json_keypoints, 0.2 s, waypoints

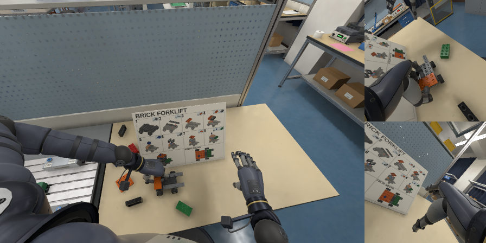R 389 -120 965, 62 17 -77, 74 20 64, 96, tips 15 -12 123, 21 106 124, 4 106 125, -13 107 122, -28 104 102. L 303 179 845, -14 -6 -99, -40 92 0, 16, tips 17 -25 107, 17 -67 108, 7 -45 62, -10 -43 56, -22 -42 50. Base. Head 15 50. Camera 125 20 1507, 63 17 -76, 26 -97 0
{"right": {"points": [314.4, -140.6, 1057.4, 345.8, -132.0, 928.1, 431.7, -108.8, 1002.5], "thumb": [14.9, -12.1, 123.1], "index": [21.1, 105.7, 124.2], "middle": [4.0, 106.4, 125.3], "ring": [-12.5, 106.7, 121.6], "little": [-28.2, 104.4, 102.2]}, "left": {"points": [320.0, 186.2, 963.4, 295.9, 195.4, 844.8, 310.2, 162.3, 844.8], "thumb": [17.1, -25.0, 106.8], "index": [17.3, -67.1, 108.0], "middle": [6.5, -45.0, 62.5], "ring": [-10.1, -43.0, 55.9], "little": [-21.9, -41.8, 50.5]}, "base": [0.0, 0.0, 0.000], "head": [0.258, 0.865]}

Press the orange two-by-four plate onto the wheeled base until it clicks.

{"right": {"points": [314.3, -140.8, 1057.3, 345.8, -132.1, 928.1, 431.6, -108.9, 1002.6], "thumb": [14.9, -12.0, 123.1], "index": [21.1, 105.6, 124.3], "middle": [3.9, 106.3, 125.3], "ring": [-12.6, 106.7, 121.6], "little": [-28.2, 104.3, 102.2]}, "left": {"points": [320.0, 185.7, 963.5, 298.9, 187.8, 845.0, 307.1, 169.0, 845.0], "thumb": [17.0, -30.4, 104.4], "index": [18.4, -59.8, 105.3], "middle": [6.6, -45.0, 62.4], "ring": [-10.4, -42.4, 56.2], "little": [-21.5, -41.8, 50.5]}}
